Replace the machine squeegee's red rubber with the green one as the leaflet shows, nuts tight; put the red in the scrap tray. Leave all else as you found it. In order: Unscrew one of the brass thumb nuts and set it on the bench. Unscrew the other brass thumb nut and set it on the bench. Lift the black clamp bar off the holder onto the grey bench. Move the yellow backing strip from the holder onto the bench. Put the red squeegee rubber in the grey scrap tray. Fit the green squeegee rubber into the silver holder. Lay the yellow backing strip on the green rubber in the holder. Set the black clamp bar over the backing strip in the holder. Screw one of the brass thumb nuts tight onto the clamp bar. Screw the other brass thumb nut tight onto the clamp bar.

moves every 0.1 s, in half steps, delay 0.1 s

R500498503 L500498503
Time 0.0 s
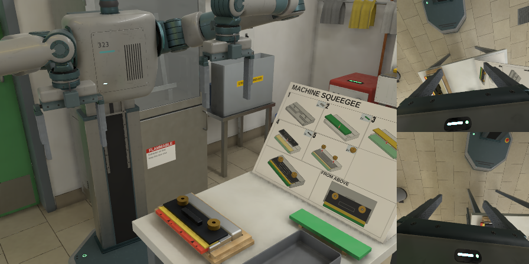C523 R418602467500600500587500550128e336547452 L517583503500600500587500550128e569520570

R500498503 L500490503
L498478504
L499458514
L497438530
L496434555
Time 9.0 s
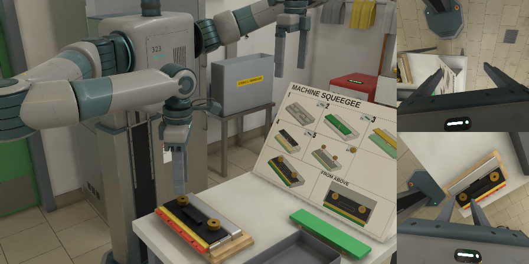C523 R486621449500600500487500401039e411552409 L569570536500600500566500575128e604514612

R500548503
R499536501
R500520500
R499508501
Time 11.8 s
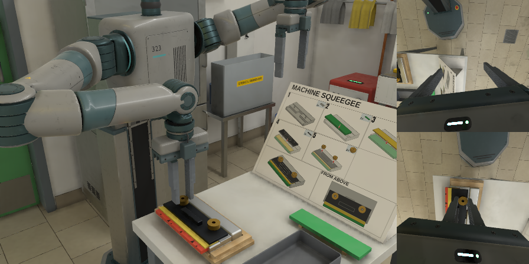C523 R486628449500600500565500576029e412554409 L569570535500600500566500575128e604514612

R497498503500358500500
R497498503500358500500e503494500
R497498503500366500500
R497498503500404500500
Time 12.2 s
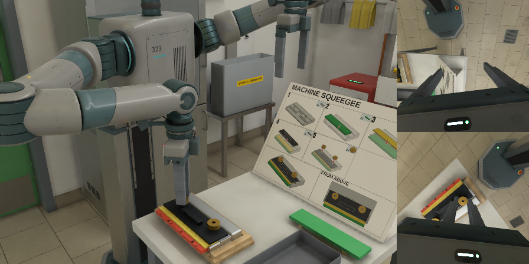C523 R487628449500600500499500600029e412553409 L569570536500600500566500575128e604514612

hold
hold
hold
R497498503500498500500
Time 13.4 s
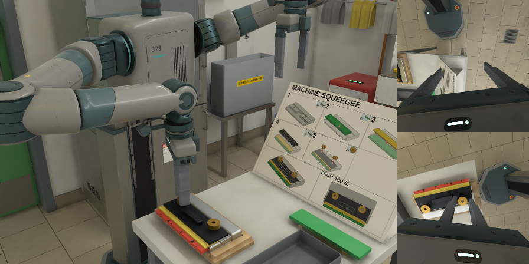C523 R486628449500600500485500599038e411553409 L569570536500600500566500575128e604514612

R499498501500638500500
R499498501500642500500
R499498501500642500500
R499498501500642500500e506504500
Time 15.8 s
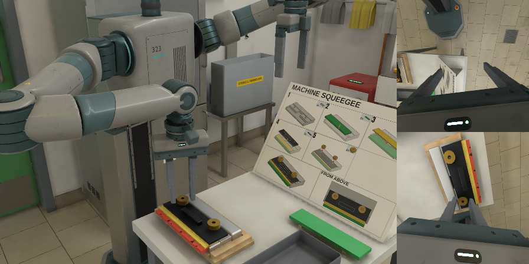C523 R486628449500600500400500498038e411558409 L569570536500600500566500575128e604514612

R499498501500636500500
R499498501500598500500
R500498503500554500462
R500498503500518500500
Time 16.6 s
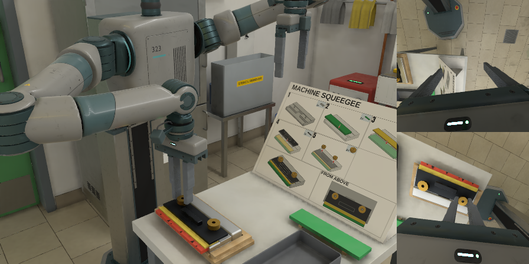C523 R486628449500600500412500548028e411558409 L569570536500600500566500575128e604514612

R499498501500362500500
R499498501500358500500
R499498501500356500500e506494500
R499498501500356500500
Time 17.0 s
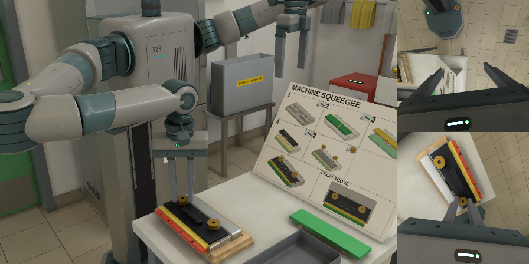C523 R486628449500600500402500481028e411557409 L569570536500600500566500575128e604515612

R499498501500356500500
R499498501500356500500e506494500
R499498501500356500500
R499498501500356500500
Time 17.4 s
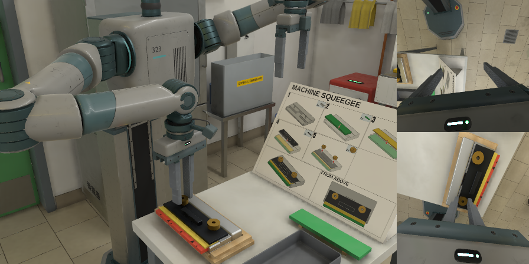C523 R486628449500600500447500415028e412556409 L569570536500600500566500575128e604514612

R499498501500356500500e506494500
R499498501500356500500
R499498501500356500500
R499498501500356500500e499494499
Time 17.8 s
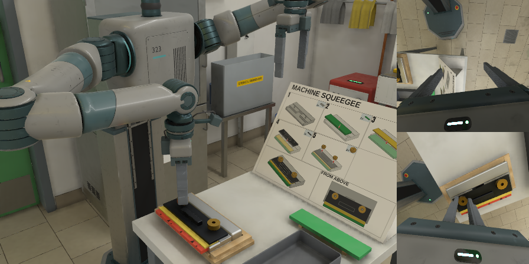C523 R486628449500600500526500403028e412555409 L569570536500600500566500575128e604515612

R499498501500356500500
R499498501500356500500
R499498501500356500500
R499498501500356500500e506494500
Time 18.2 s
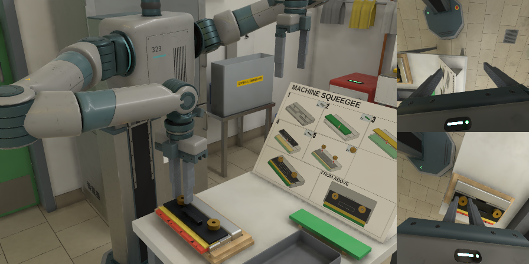C523 R486628449500600500588500453028e412555409 L569570536500600500566500575128e604514612

R499498501500356500500
R499498501500356500500
R499498501500356500500e501494499
R499498501500356500500
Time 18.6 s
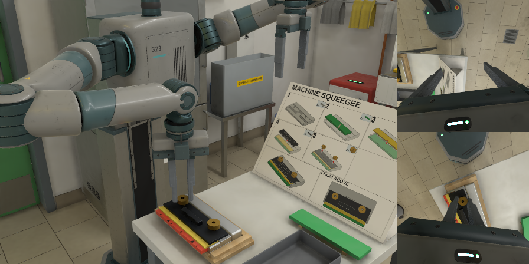C523 R486628449500600500594500533028e412554409 L569570536500600500566500575128e604514612

R499498501500356500500
R499498501500356500500e501494499
R499498501500356500500
R499498501500356500500
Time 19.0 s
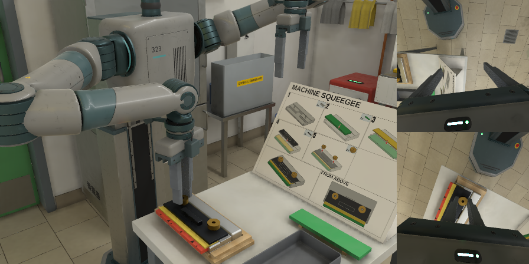C523 R486628449500600500540500592028e412553409 L569570536500600500566500575128e604514612

R499498501500364500500
R499498501500402500500e501494499
R499498501500446500500
hold
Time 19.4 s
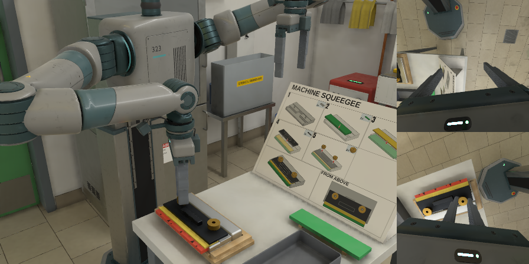C523 R486628449500600500472500596028e412552409 L569570536500600500566500575128e604514612

R499498501500494500500
hold
hold
hold
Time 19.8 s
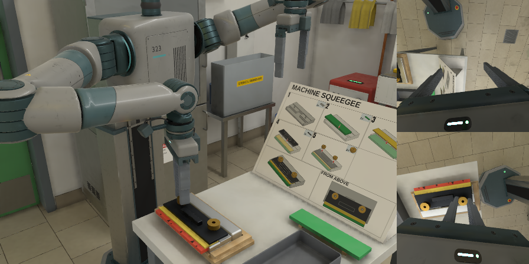C523 R486628449500600500467500595028e412552409 L569570536500600500566500575128e604514612

R499500501500508500510
R499500501500522500500
R500500503500560500500
R500500503500598500500
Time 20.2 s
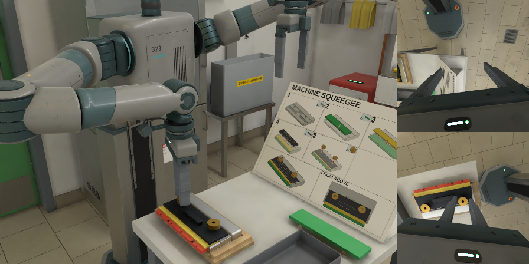C523 R486628449500600500479500598038e412552409 L569570536500600500566500575128e604514612

R500500503500626500500
R499498501500636500500e503500500
R499498501499640499500
R499498501499642499500
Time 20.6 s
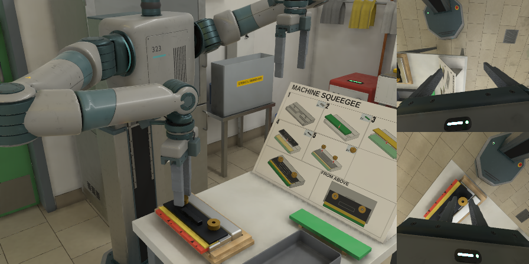C523 R486628449500600500550500587038e412553409 L569570536500600500566500575128e604514612

R499498501500642500500
R499498501500642500500
R499498501500642500500e506502500
R500500503500642500500
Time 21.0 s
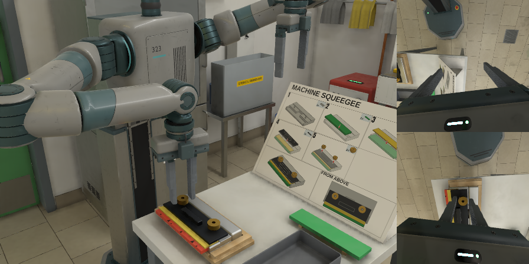C523 R486628449500600500599500513038e412555409 L569570536500600500566500575128e604514612

R500498503500642500500
R500498503500644500500
R499498501500644500500e500506500
R499498501499642499500
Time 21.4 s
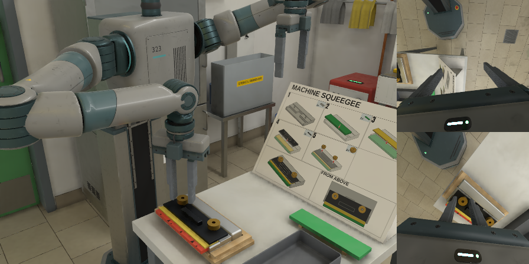C523 R486628449499600500583501445038e412555409 L569570536500600500566500575128e604514612

R499498501499642499500e500502500
R497500503499642499500
R499498501500642500500
R499498501500642500500e499502499
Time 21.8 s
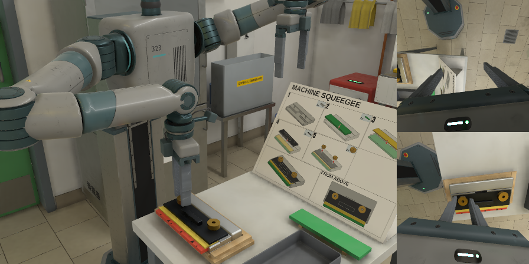C523 R486628449500600500518500402038e412556409 L569570536500600500566500575128e604514612

R499498501500642500500
R500498503499642499500
R500498503499642499500e503506500
R500498503500642500500
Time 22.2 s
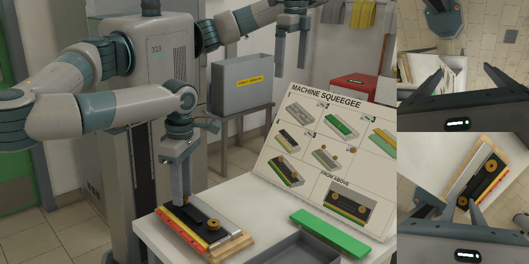C523 R486628449500600500441500419038e411557409 L569570536500600500566500575128e604514612

R499498501500642500500
R499498501500642500500e503504500
R499500501500642500500
R500498503500644500500
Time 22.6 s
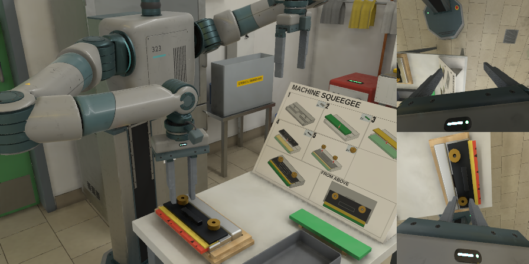C523 R486628449500600500401500488038e411557409 L569570536500600500566500575128e604514612

R500498503500644500500e501500499
R499498501500636500500
R499498501500596500500
R499498501500552500462
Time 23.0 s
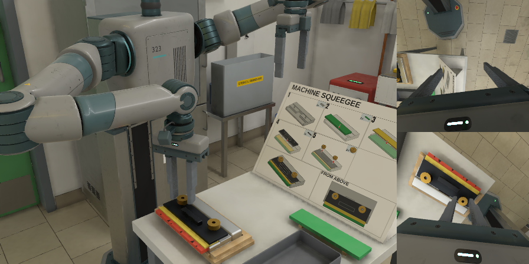C523 R486628449500600500419500559038e411558409 L569570536500600500566500575128e604514612

hold
R499498501500496500500
R499498501500454500500
R499498501500410500500
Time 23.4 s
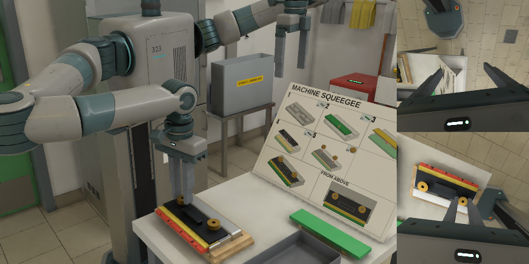C523 R486628449500600500420500560027e411558409 L569570536500600500566500575128e604514612

R500498503500376500500e504496499
R500498503500360500500
R499498501500356500500
R499498501500356500500e506494500
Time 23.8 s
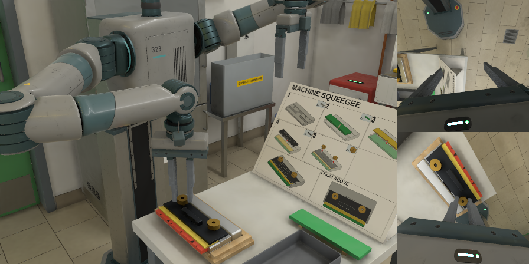C523 R486628449500600500400500491027e411557409 L569570536500600500566500575128e604515612

R499498501500356500500
R499498501500356500500
R499498501500356500500e501494499
R499498501500356500500
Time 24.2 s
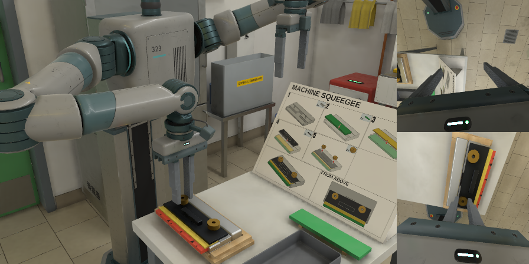C523 R486628449500600500439500421027e412557409 L569570536500600500566500575128e604514612

R499498501500356500500
R499498501500356500500e501492499
R499498501500356500500
R499498501500356500500
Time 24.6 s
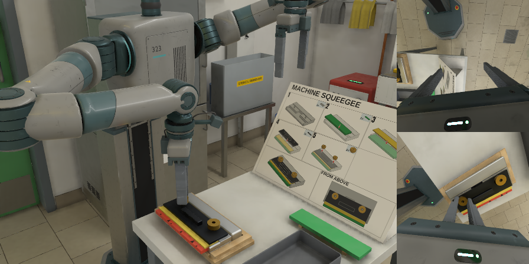C523 R486628449500600500516500401027e412555409 L569570536500600500566500575128e604514612

R499498501500356500500
R499498501500356500500e501492499
R499498501500356500500
R499498501500356500500
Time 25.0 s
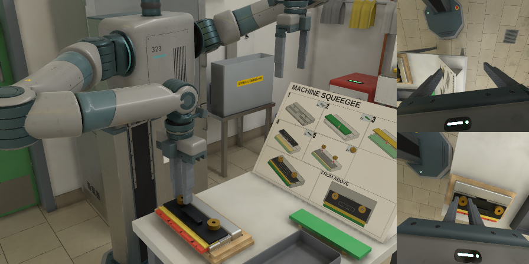C523 R486628449500600500583500445027e412555409 L569570536500600500566500575128e604515612

R499498501500356500500
R499498501500356500500e503498500
R499498501500356500500
R499498501500356500500
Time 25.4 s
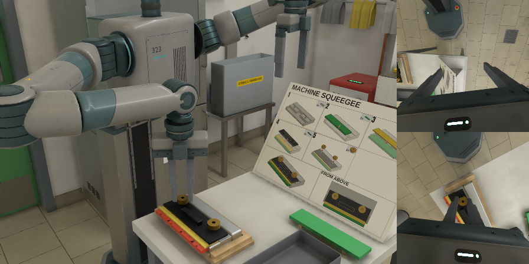C523 R486628449500600500597500523027e412554409 L569570536500600500566500575128e604514612

R499498501500356500500e506492500
R499498501500356500500
R499498501500356500500
R499498501500356500500
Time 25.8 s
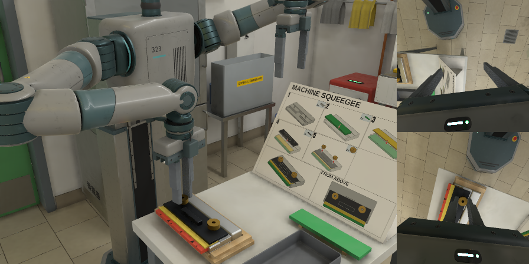C523 R486628449500600500549500587027e411553409 L569570536500600500566500575128e604515612

R499498501500356500500e506494500
R499498501500362500500
R499498501500400500500
hold
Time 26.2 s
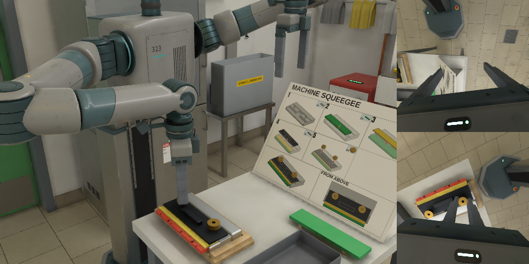C523 R486628449500600500475500597027e412553409 L569570536500600500566500575128e604514612

R499498501500480500500
hold
hold
hold
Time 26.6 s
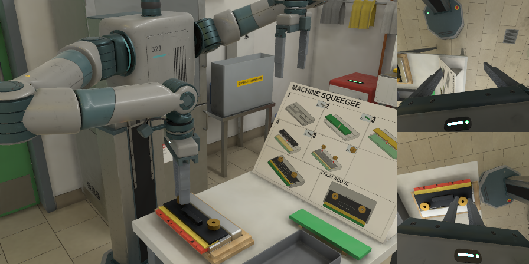C523 R486628449500600500467500594027e411553409 L569570536500600500566500575128e604514612

R499500501500508500511
R499500501500522500500
R500500503500560500500
R500500503500596500500e508500500
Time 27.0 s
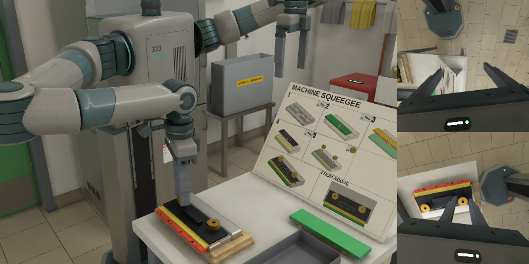C523 R486628449500600500479500598038e411553409 L569570536500600500566500575128e604514612

R500498503500626500500
R499498501500638500500
R499498501500642500500
R499500501500642500500e503506500
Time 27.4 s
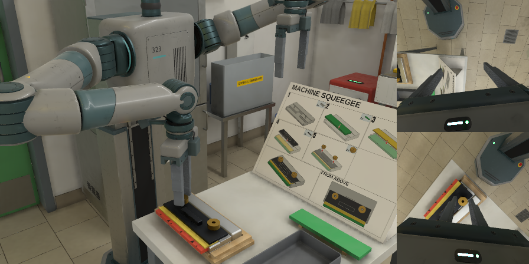C523 R486628449500600500550500587038e411554409 L569570536500600500566500575128e604515612

R499498501500642500500
R500498503500642500500
R500498503500642500500e501500499
R499498501500642500500
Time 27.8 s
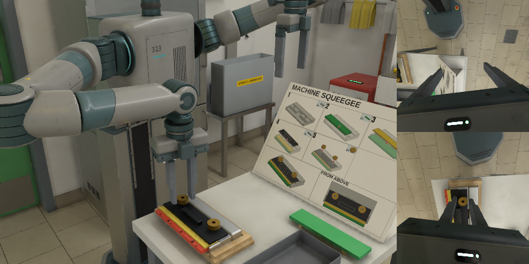C523 R486628449500600500597500523038e412555409 L569570536500600500566500575128e604514612

R499498501500642500500
R499498501500642500500
R499500501500642500500e503506500
R500498503500642500500
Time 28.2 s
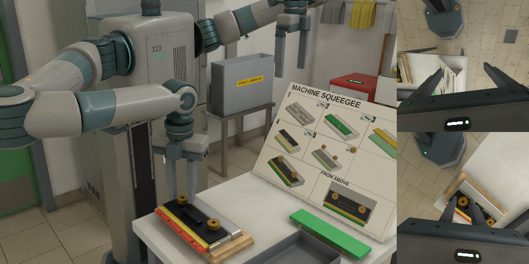C523 R486628449500600500584500446038e412555409 L569570536500600500566500575128e604514612

R500498503500642500500
R500498503499642499500
R499498501499642499500e500502500
R499498501500642500500
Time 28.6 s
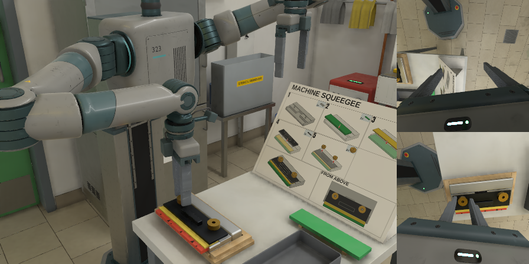C523 R486628449500600500508500400038e412556409 L569570536500600500566500575128e604514612

R499498501500642500500
R499500501500642500500
R499498501500642500500e503502500
R499498501500644500500
